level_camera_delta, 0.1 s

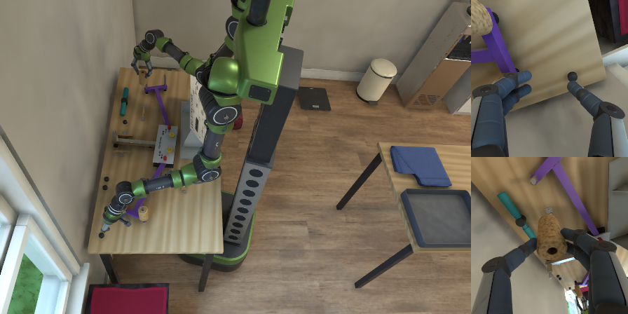R -300 1425 1516, 0 98 -22, 97 -6 -25, 31, tips 0 -24 144, 12 24 147, -12 26 147. L -315 1553 695, -12 98 14, -54 5 -84, 53, tips 0 36 145, 12 -34 146, -12 -35 146. Base. Camera 2446, 12 81 58, 99 -15 0

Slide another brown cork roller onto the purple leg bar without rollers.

R494504534501506500485t500531486i500472488m500471488 L500500500500500500501t500501500i500500500m500500500 B500500500
